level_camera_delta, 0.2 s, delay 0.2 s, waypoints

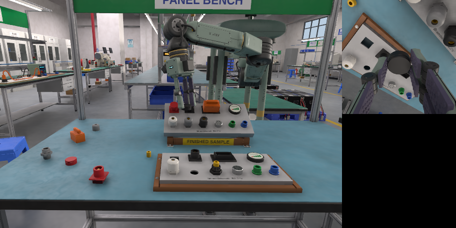R 50 149 718, 16 98 -15, 72 -1 69, 33. Base. Camera 336, 0 26 97, 100 -1 0

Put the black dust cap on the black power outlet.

R518565429499500500467 B500500500
